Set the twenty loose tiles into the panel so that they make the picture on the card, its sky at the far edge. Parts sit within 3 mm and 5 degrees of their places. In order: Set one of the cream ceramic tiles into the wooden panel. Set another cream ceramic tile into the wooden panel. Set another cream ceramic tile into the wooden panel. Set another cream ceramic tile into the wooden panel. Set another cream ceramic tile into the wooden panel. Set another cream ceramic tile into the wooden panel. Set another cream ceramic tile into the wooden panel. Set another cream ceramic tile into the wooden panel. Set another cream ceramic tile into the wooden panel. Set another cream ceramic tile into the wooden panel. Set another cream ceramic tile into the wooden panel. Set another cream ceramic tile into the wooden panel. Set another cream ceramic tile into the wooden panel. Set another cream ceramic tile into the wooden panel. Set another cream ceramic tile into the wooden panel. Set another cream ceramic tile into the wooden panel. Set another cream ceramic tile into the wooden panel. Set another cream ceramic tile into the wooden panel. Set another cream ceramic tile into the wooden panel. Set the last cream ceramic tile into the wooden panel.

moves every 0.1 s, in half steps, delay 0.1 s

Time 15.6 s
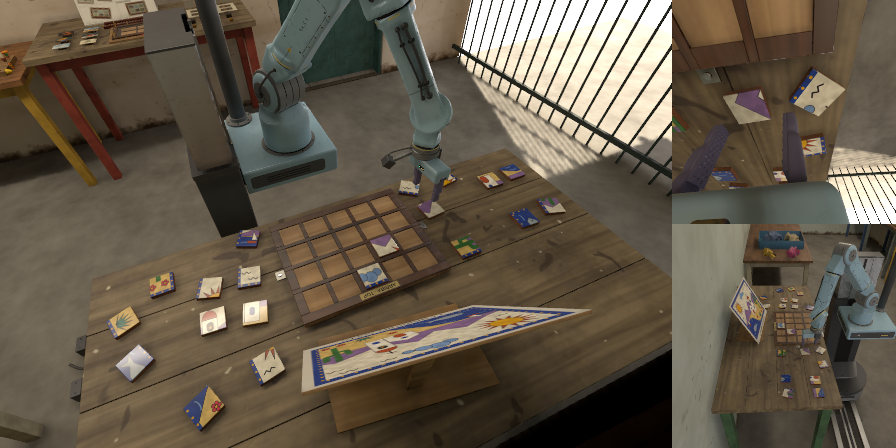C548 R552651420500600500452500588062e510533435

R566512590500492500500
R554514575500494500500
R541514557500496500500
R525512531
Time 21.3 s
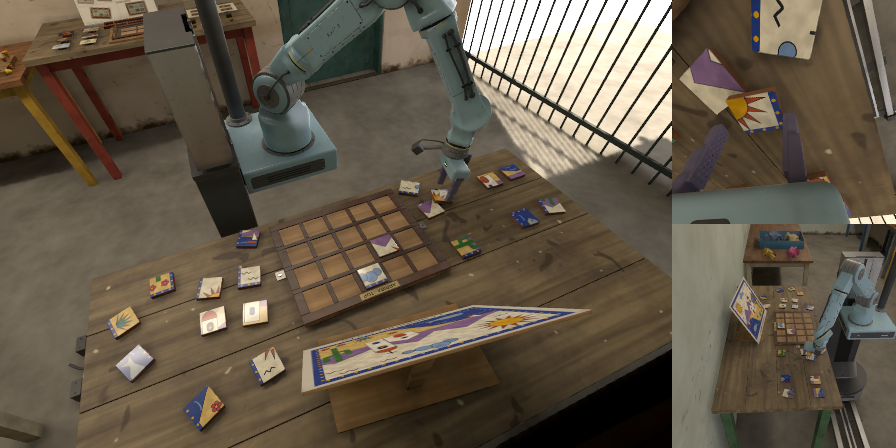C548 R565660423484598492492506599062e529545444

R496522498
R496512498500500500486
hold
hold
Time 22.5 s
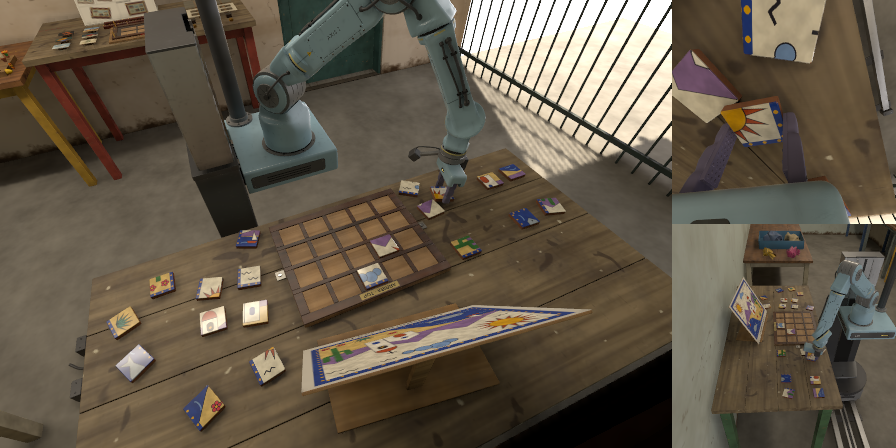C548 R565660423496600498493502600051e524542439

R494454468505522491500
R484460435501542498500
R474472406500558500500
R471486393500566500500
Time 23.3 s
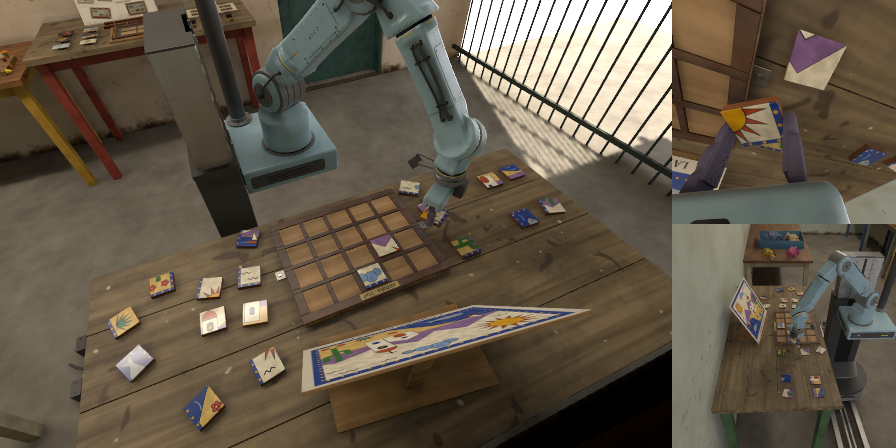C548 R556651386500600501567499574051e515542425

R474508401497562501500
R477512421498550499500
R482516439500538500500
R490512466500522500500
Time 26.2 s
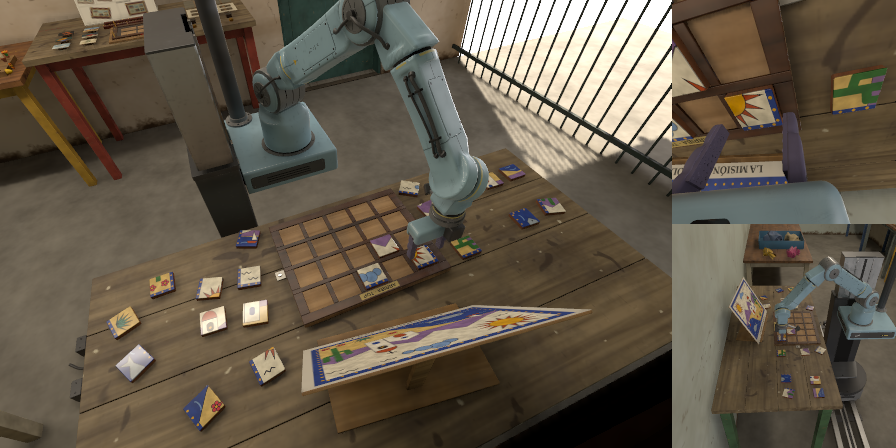C548 R553652367500600500592500538062e516550417

R578492524
R587508528
R582512528500502500500
R569514524
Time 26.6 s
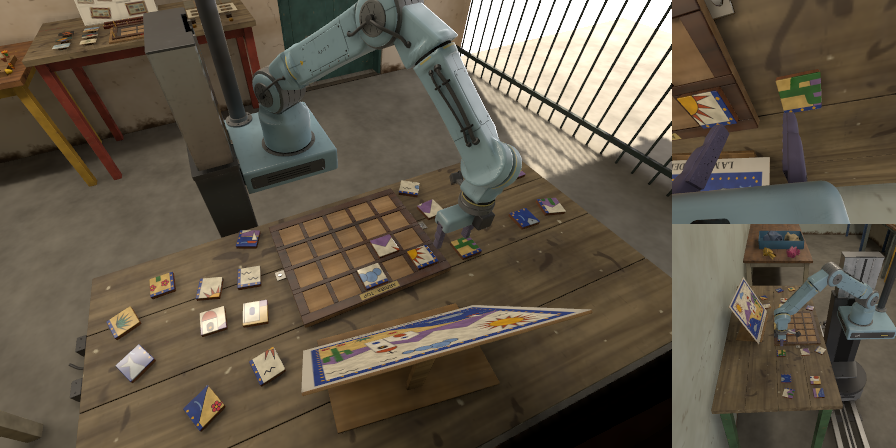C548 R571652373500600500593500538062e525556422

R550516517
R529512510498500499500
R512506504
R504502502
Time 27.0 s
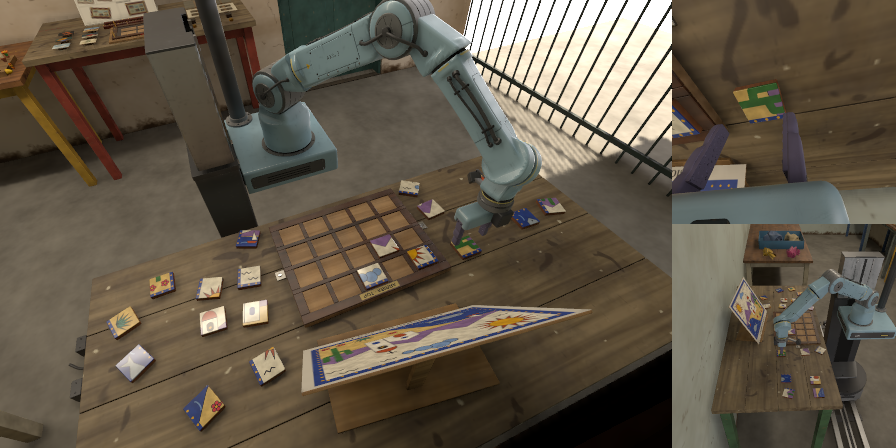C548 R578655375500600500593500537062e530560423

hold
hold
hold
R498520499
R496538498
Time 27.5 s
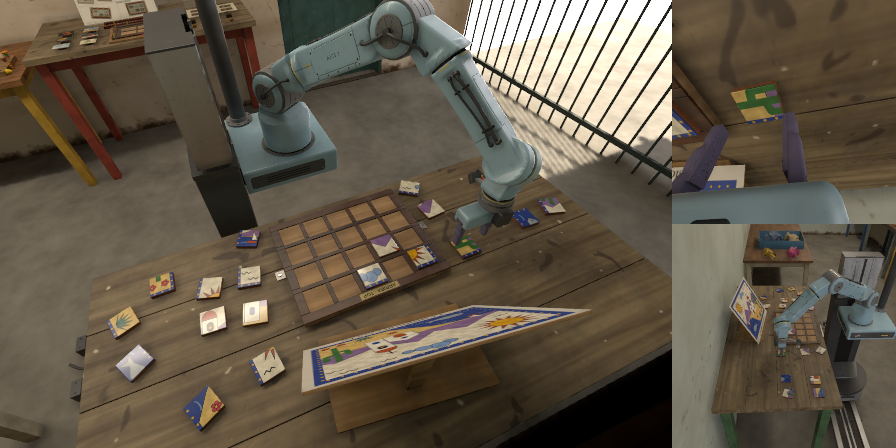C548 R578655375500600500593500537062e530561423

R497542496
R498532499
R500522500
R502512501500498500486
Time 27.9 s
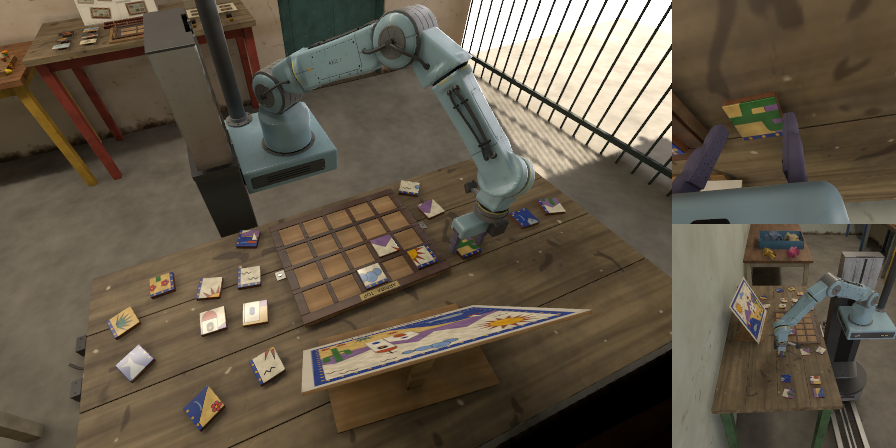C548 R578664375500600500593500537062e532565421

hold
R500502500500500500500
hold
hold
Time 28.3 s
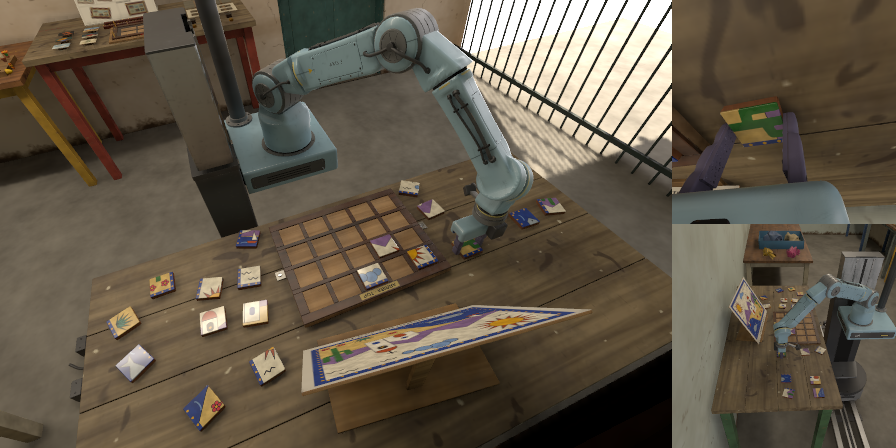C548 R578665375500600500592500538051e532566421

R500500500500500500495
hold
hold
R500482500
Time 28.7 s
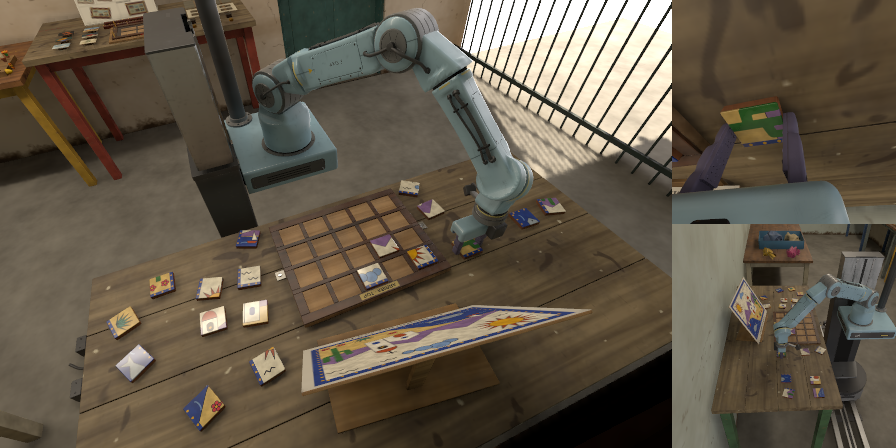C548 R578665375500600500592500538051e532565421

R497464501500502500500
R483454498500508500500
R462454494502516501500
R427458490500532500500
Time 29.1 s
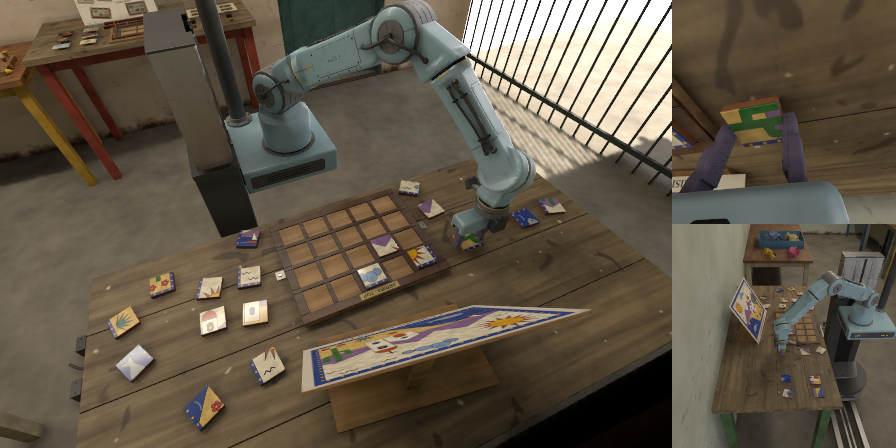C548 R575657375500600500594500534051e528559423

R396466487500546500500
R382480485500550500500
R380492484500552500500
R382498485502552501500
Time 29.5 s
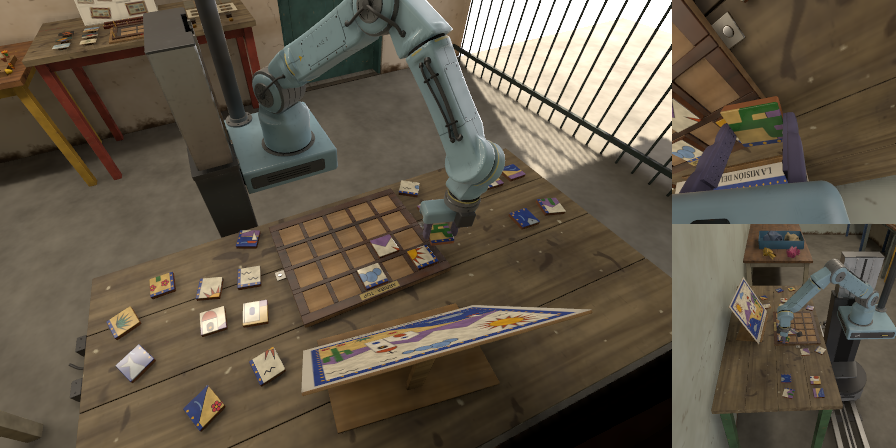C548 R553651372500600500600500501051e518546424

R382498485502552501500
R382500485499550502500
R381500486499550502500
R381500486500552500500
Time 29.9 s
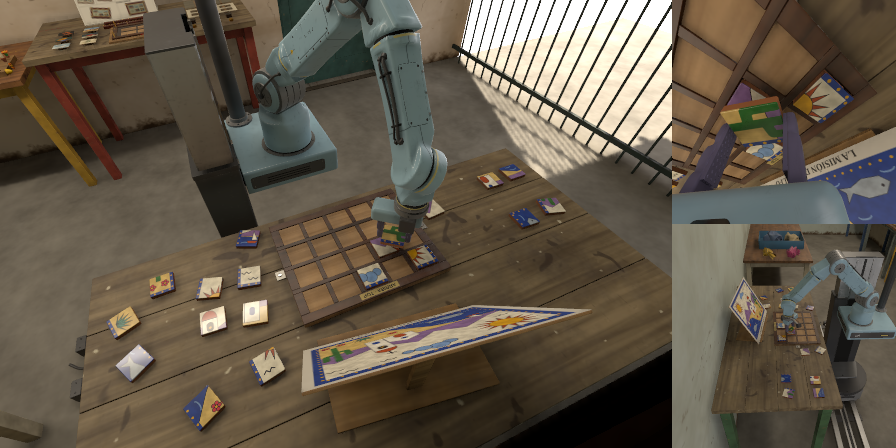C548 R527651369500600500593500462051e509540421

R380500484500552500500
R384498486500550500500e451486477
R381500486500552500500e450488475
R384504486500550500500e456496473
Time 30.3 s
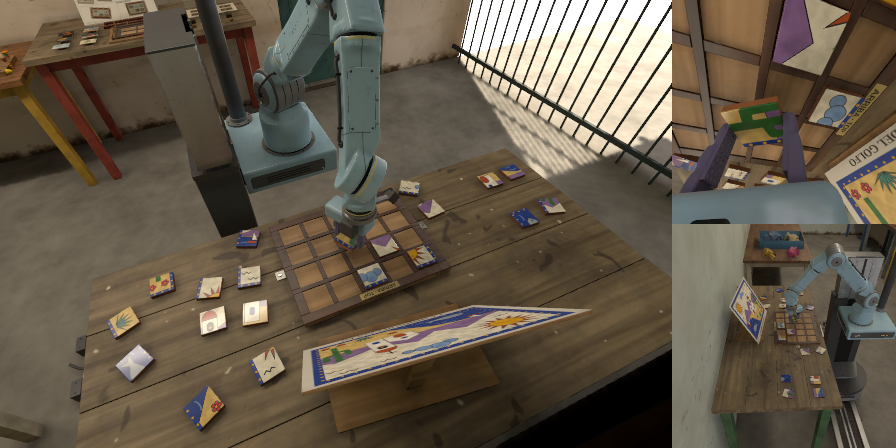C548 R501651366501600500570499429051e498537416

R392510487502546501500e457502469
R409514489501540503500
R432514492499530502500
R460510495500518500500
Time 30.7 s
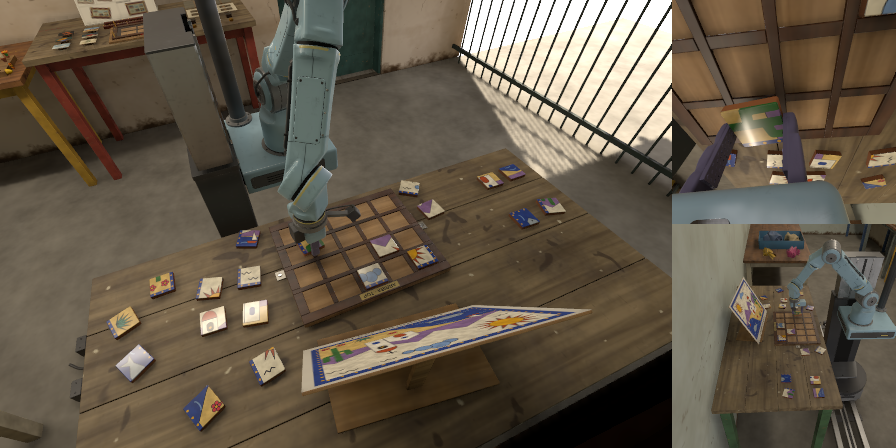C548 R479654363500600500543500410051e491538410

R481506497
R496502500500502500500
R500500500
hold
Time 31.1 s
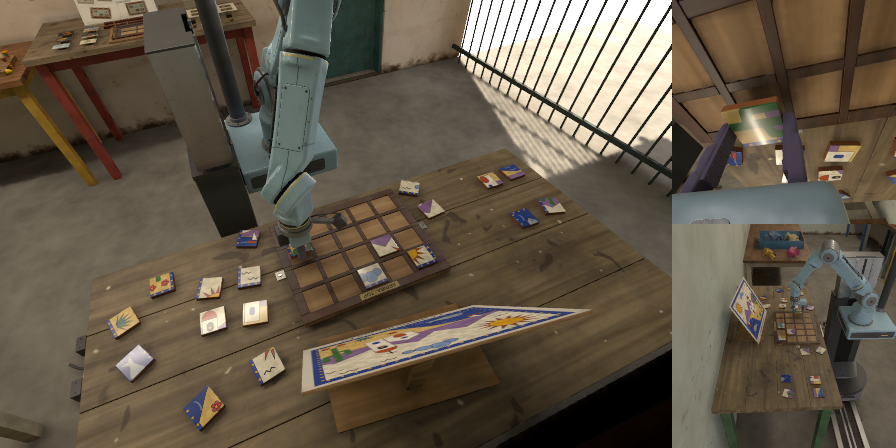C548 R475655363500600500538500407051e489539409

hold
R500512500491500504500
R498524499484502510500
R500524500487502507500
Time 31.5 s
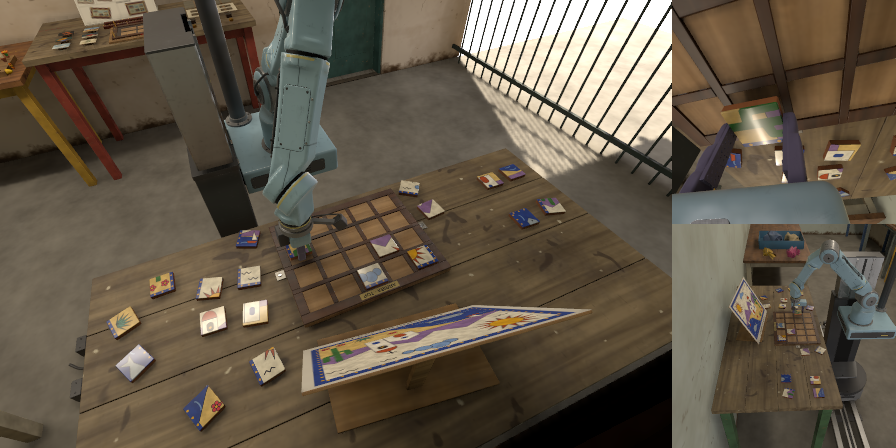C548 R475657363496600494537496407051e491539409

R500518500
R500510504
R504504506502500501500
R504504506509500500500
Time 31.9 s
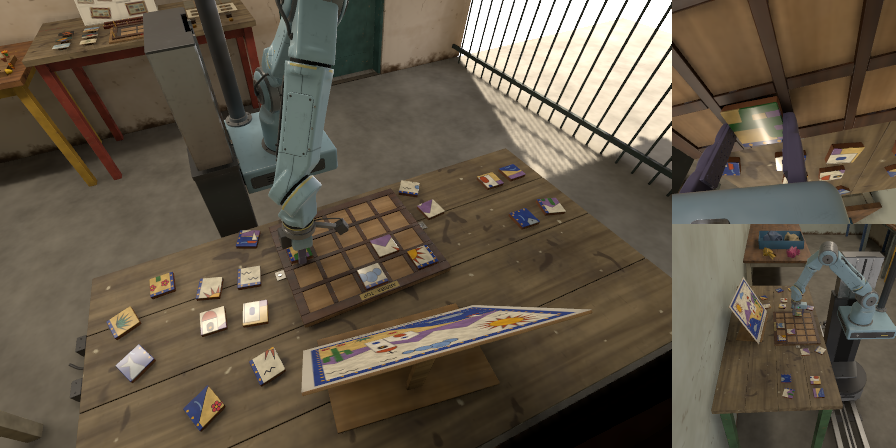C548 R475660363495600492537495407051e491540408

R502506501517500497500
R501504498
R500502496503500499511
R499502497500500500500
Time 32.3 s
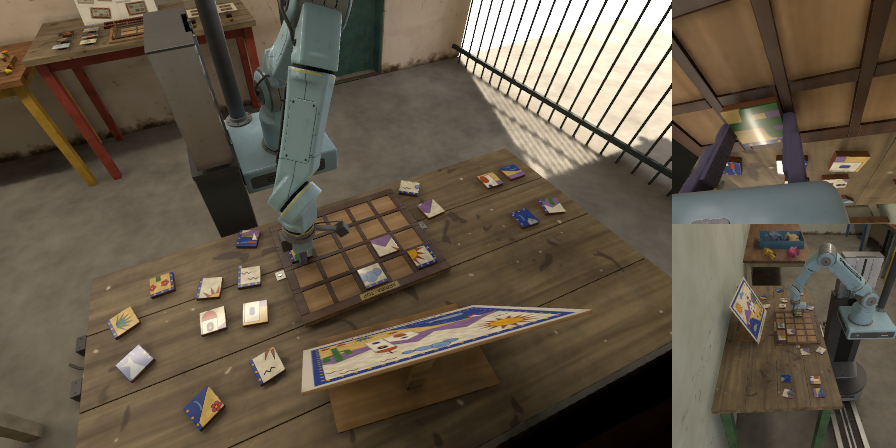C548 R475661363496600500537501407052e492543406

hold
hold
hold
hold
R501484498500500496500
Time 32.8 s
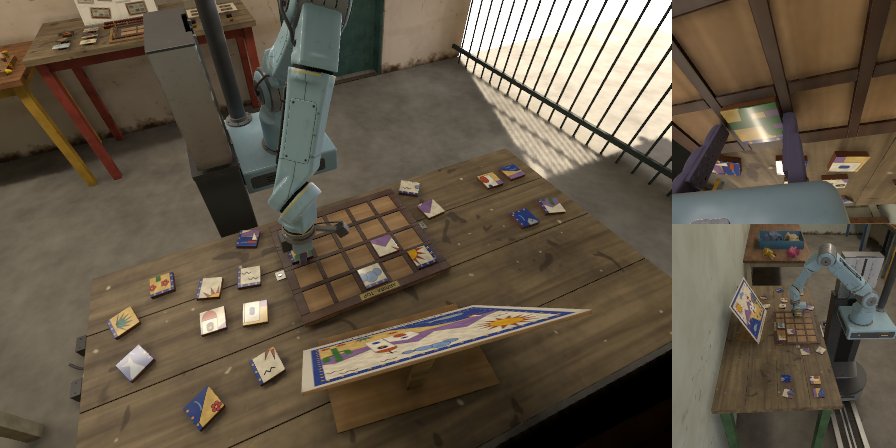C548 R475661363497600500537501407062e492543406

R499466497501500494500
R488456492500502496500
R472458484501506498500
R444474469500512500500
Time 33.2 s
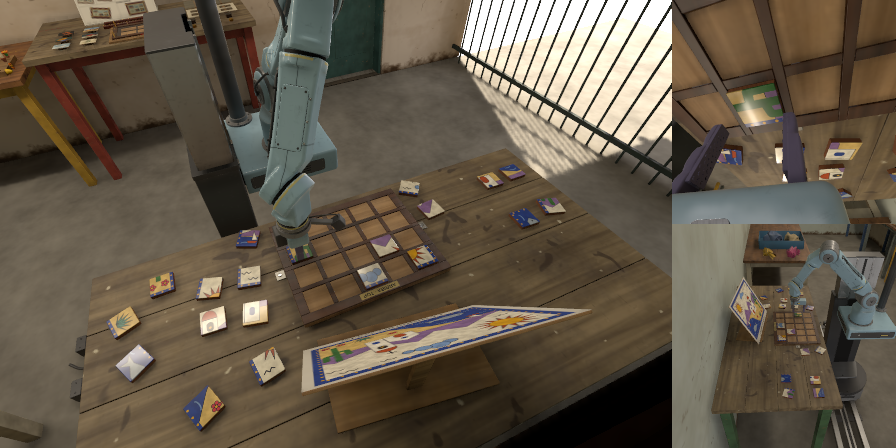C548 R472652361500600500536500407062e488538409

R417492455500516500500
R409506449500518500500
R415512452500518500500
R431514460500514500500
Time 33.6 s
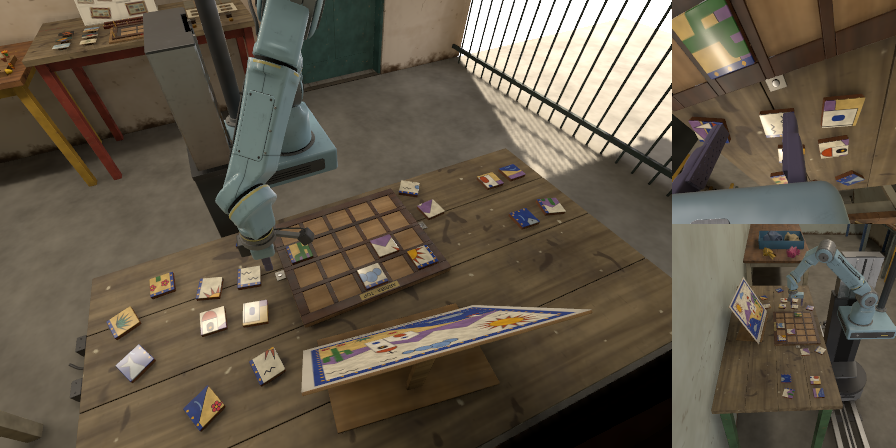C548 R454652351500600500523500403062e480543401

R447514471500510500500
R468512484499506502500
R488508494
R497502496498502499500
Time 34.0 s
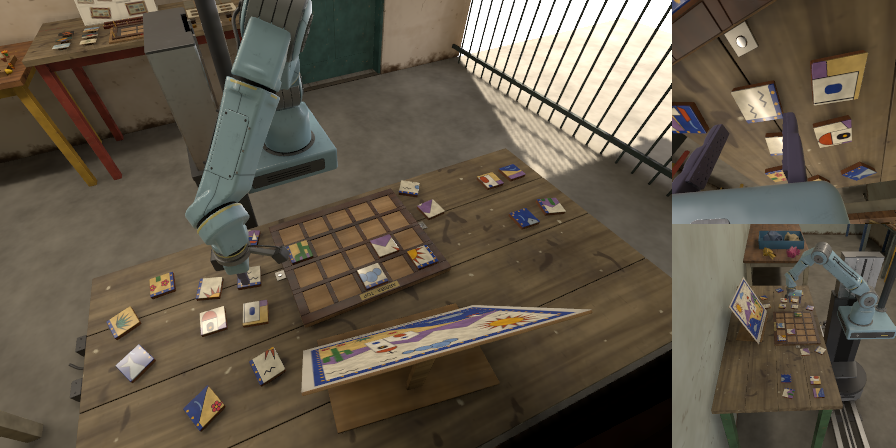C548 R446655347499600500518501402062e476547396

hold
R500500500500500500500
R502500501
R500502500
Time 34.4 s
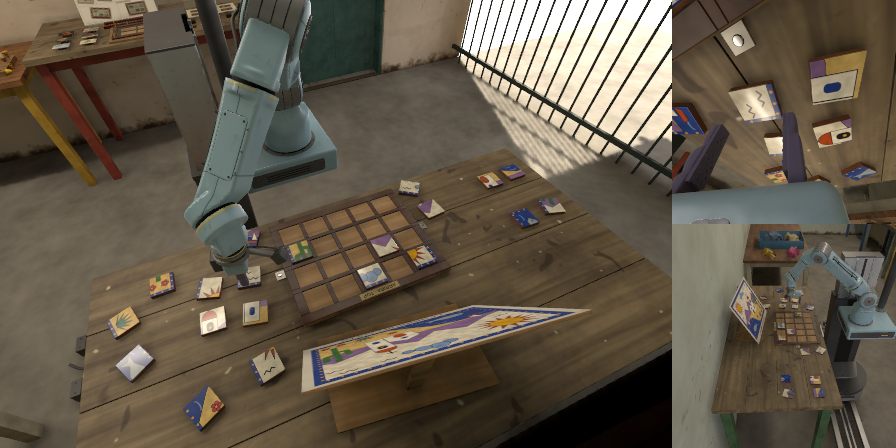C548 R446655346500600500518500402062e476547396

R498520504
R498540508
R499542506
R500534504
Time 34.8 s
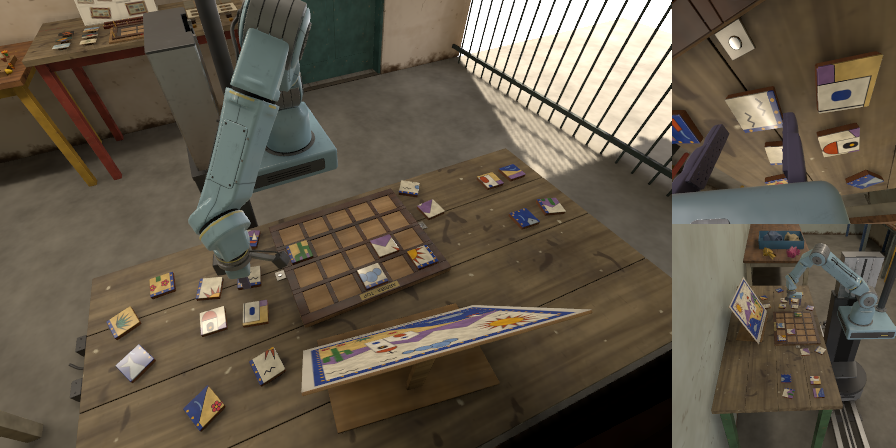C548 R446662347500600500518500402062e475550394

R499520502
R498512499500500500486
R500506500
hold
